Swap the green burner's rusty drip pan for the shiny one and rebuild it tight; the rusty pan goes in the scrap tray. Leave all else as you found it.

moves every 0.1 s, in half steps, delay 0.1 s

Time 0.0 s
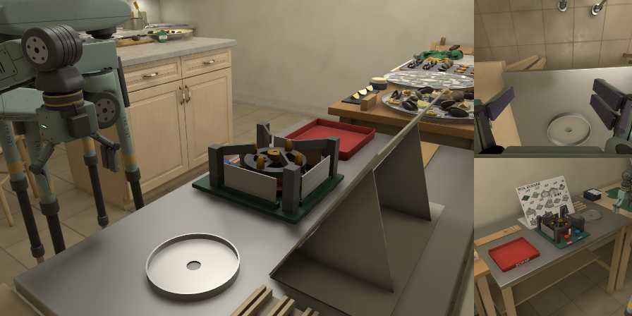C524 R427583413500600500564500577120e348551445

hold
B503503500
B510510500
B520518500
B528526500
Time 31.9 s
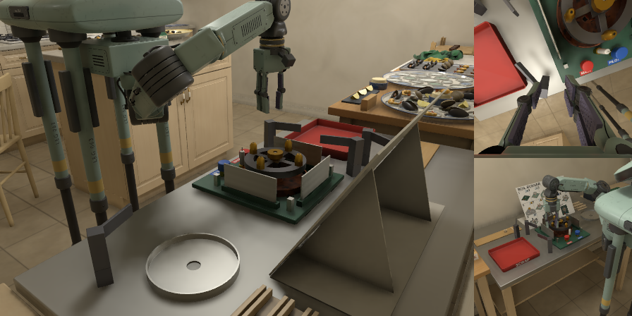C524 R524572501500600501415501447044e464541440

R500500388498470500500e432500484
R500500388498470500500e441502487
R500506390498470500500e447502491
R499522404498474500500e455510490
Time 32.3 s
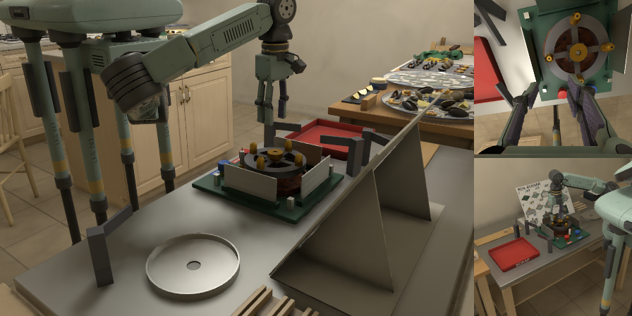C524 R524572480500600501427501432050e450542436

R499540426498480500500e461506494
R500548458e471506495
R499544486498496500500e486510495
R500528500
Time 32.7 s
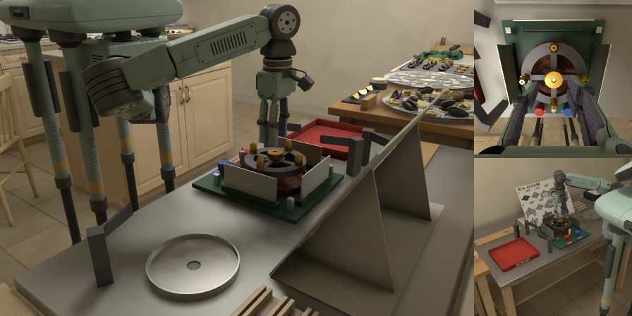C524 R524579461500600500440500420050e441544435

hold
hold
hold
R500514500
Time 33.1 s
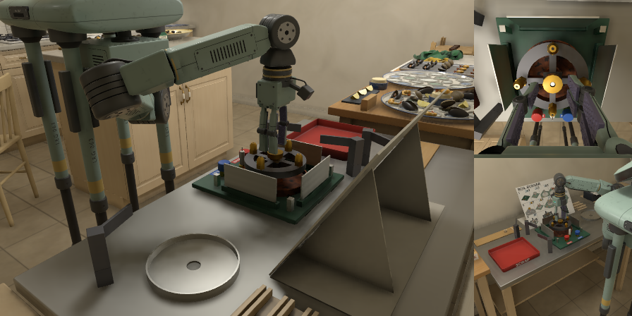C524 R524583461500600500441500420050e441545434

R500528500
R500530500
R498522502
R498512502
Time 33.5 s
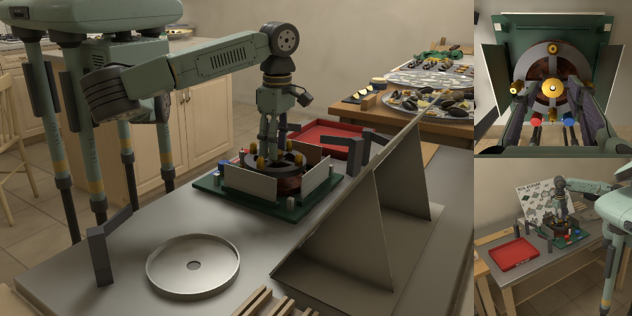C524 R524587461500600500441500420050e441547434

R500504500
hold
R500500500502500500477
hold
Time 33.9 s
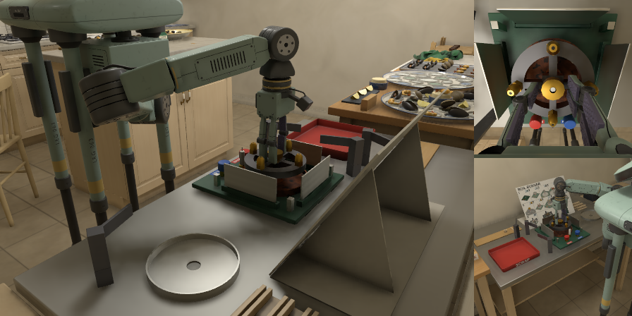C524 R524589461500600500441500420050e440548433

hold
hold
hold
hold
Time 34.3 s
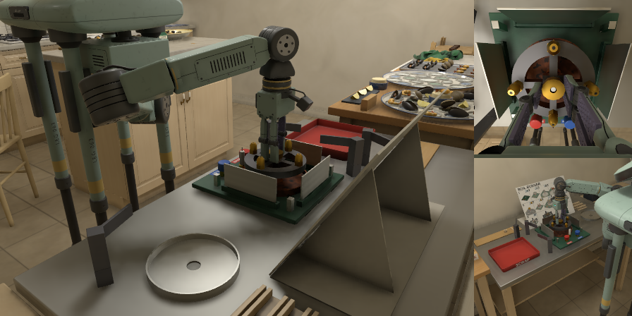C524 R524589461500600501441500420036e440548433

hold
hold
hold
hold
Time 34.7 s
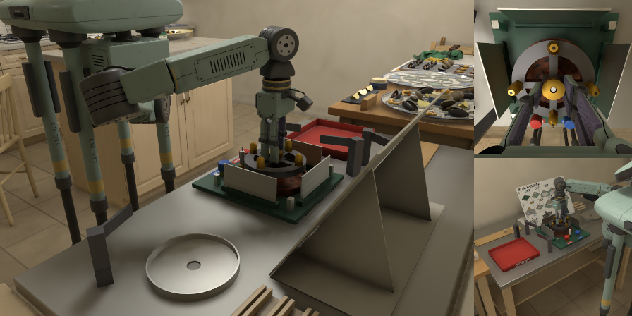C524 R524589461500600501441501419036e440548433

R500500498498482500500
R500500498498458500500
R500500498500430500500e498498500
R500500498500410500500
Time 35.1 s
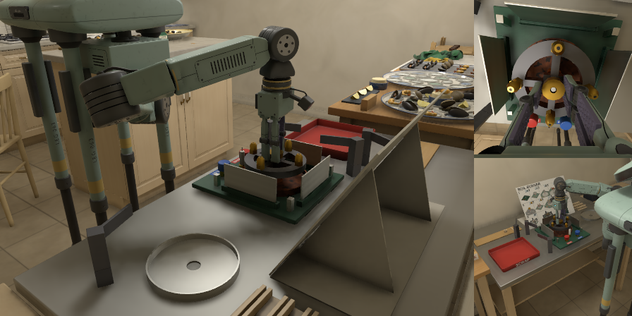C524 R524589461500600500453500412035e441550433

R500500498500400500500e496492502
R500500498500398500500e498494502
R500500498500398498500e492490503
R502500498500400498500
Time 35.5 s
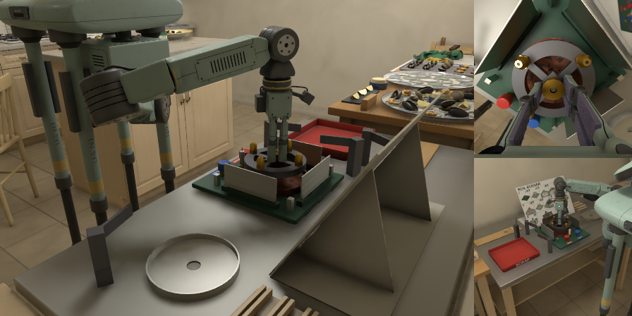C524 R524589461500600500521501402035e441549433

R502500498500400500500e500498500
R502500498500398500500e500494502
R502500498500400500500e502502500
R502500500500400500500e500498500
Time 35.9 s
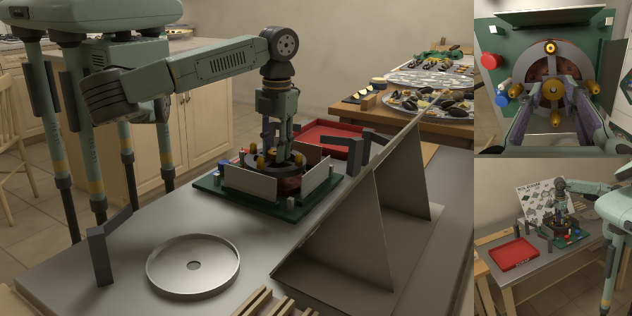C524 R524589461500600500582501443035e440548433

R502500500500400500500e500498500
R502500500500400500500e498494502
R502500500500400500500
R502500500500398500500e500494502
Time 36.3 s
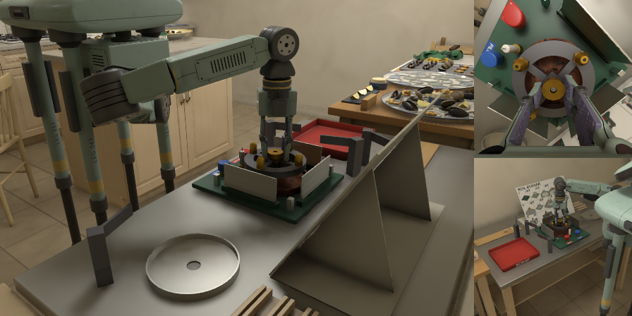C524 R524589461500600500599500514035e440548433

R502500502500400500500
R502500502500400500500e500498500
R502500502500398500500e500496502
R500500502500398500500
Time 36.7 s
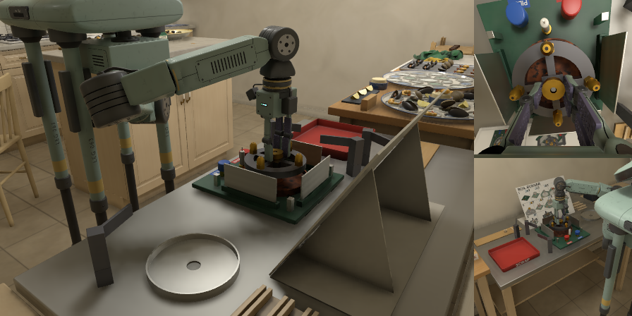C524 R524589461500600500563500578035e441549433

R500500502500400500500
R500500502500404500500e510518495
R500500502500442500500
R500500502500478500500
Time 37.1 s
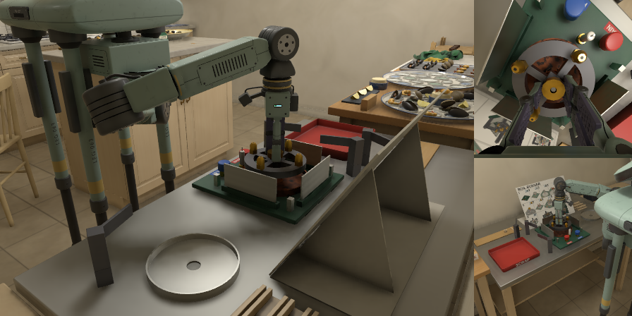C524 R524589461500600500495500600035e442552432

hold
hold
R500500502500500500510
R500500502500500500508
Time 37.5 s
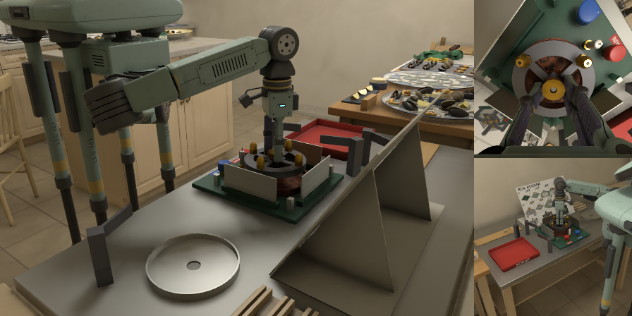C524 R524589461500600500485500599035e442553432

hold
hold
R500500500500508500500
R500500500500544500500e493476507
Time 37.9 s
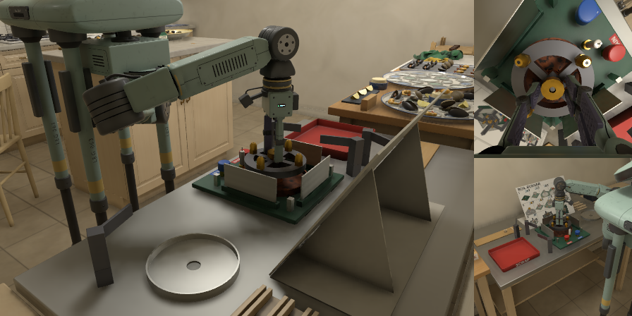C524 R524589461500600500486500599044e442553432

R498500498500584500500
R498498498500604500500
R500500500500606500500
R500500500500608500500
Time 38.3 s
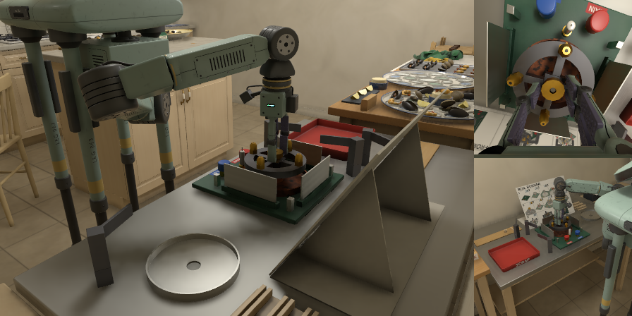C524 R524589461500600499545501589044e440546434

R500500500500606500500e493474511
R500498500500608500500e492486505
R500500500500608500500e498498500
R500500500500606500500e498498500
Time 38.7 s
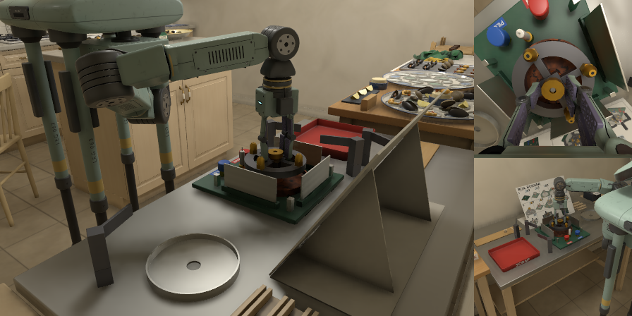C524 R524589461499600500595501530044e438540436

R500500500500608498500e498500500
R500500500500606498500e498500500
R500500500500606500500e502508496
R500500500500610500500e500496502
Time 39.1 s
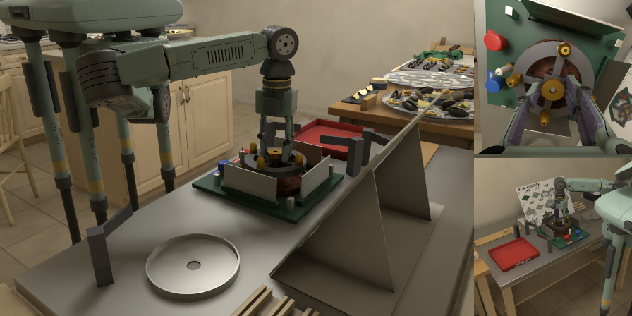C524 R524589461500600500588500453044e438540436

R500500500500610500500e500502500
R500500500500610500500e496496502
R500500500500608500500e500502498
R500500500500606500500e500502498
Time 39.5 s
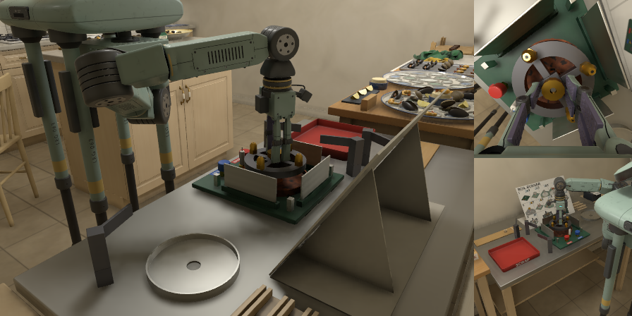C524 R524589461500600500526500404044e438540436

R500500500500608500500e500506498
R500500500500610500500e498498502
R500500500500606500500e498500500
R500500500500608500500e498494502
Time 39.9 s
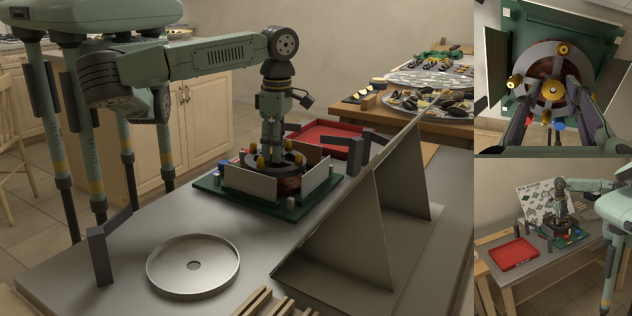C524 R524589461500600500449500414044e438540436

R500500500500606500500e500500500
R500500500500610500500e502506498
R500500500500610500500e500502498
R500500500500608500500e500500500
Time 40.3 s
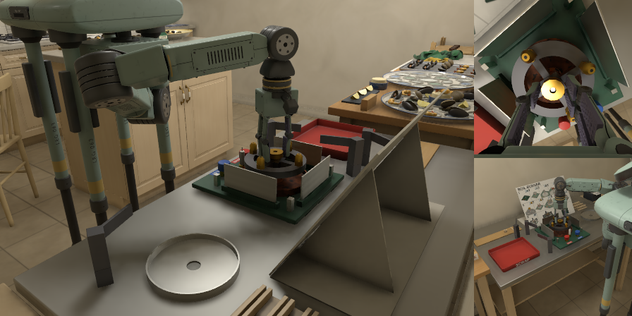C524 R524589461500600500403500476044e438540436

R500500500498608500500e500496502
R500500500500608500500e499488506
R500500500500602500500e500496502
R500500500500564500500
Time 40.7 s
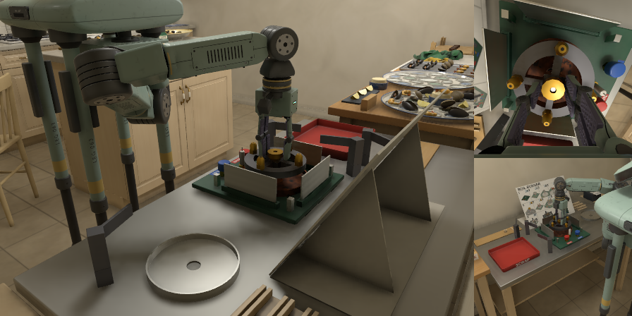C524 R524589461500600500415500553044e438539437

R500500500500522500500
hold
R500500500500500500485
hold
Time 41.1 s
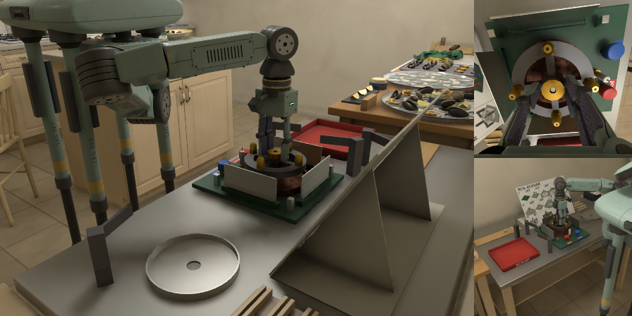C524 R524588461500600500427500568043e437539437

hold
hold
hold
hold
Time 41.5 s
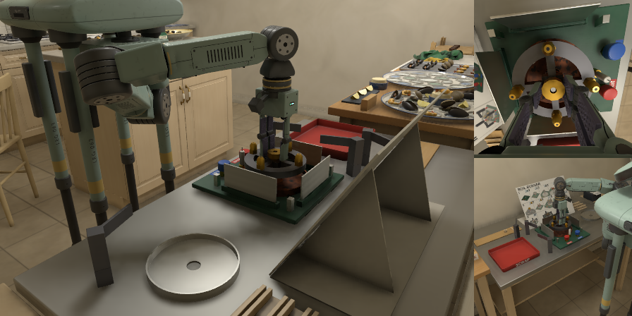C524 R524589461500600500427500568036e438539437

R498500500500500500490
hold
hold
hold
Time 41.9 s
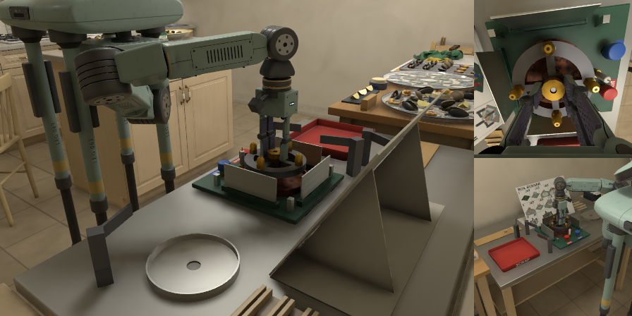C524 R524589461500600500427501568035e437539437

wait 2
R500500500500456500500
R500500500500410500500e512542483
R500500500500392500500
R498500500500392500500
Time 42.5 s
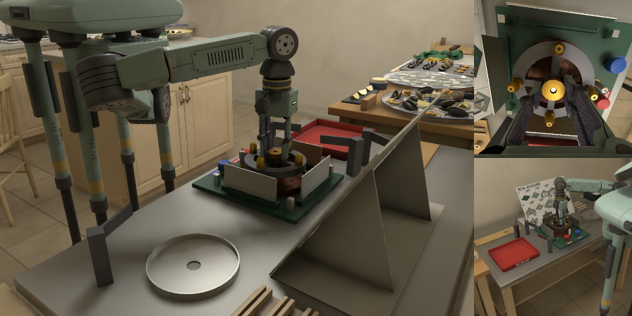C524 R524589461501600500409501541035e439543435

R498500500500390500500e506514495
R498500500500392500500
R498500500500394500500e502502500
R498500500500392500500e502502500
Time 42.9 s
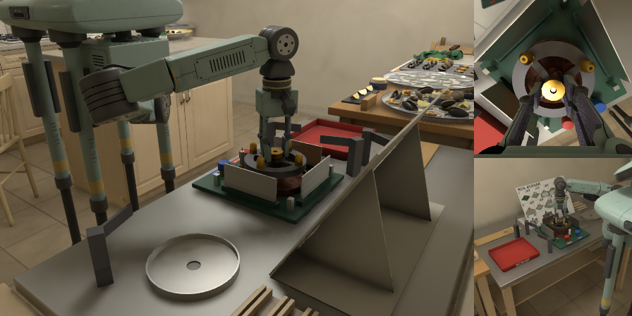C524 R524589461501600500407501464035e440549433

R498500500500392500500e500496502
R500500500500392500500e500498500
R500500500500396500500e498492502
R500500498500394500500e500500500
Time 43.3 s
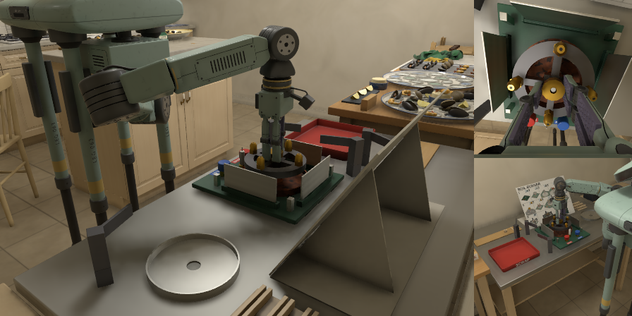C524 R524589461500600501453501412035e440548433

R500500498500390500500e502508498
R500500498500390500500e500500500
R500500500500392500500e500500500
R500500500500392500500e498498500
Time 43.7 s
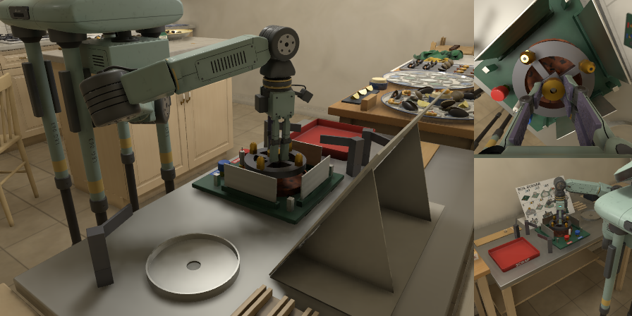C524 R524589461500600500539500408035e441548433

R500500500500394500500e500500500
R500500498500394500500e498498500
R500500500500390500500e500500500
R502500500500390500500e498494502
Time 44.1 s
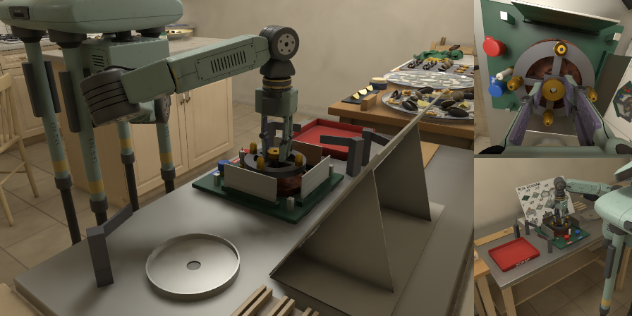C524 R524588461500600500589500454035e441548433

R502500500500392500500
R502500500500394500500e500500500
R502500500500394500500e500498500
R500500500500392500500e498492502
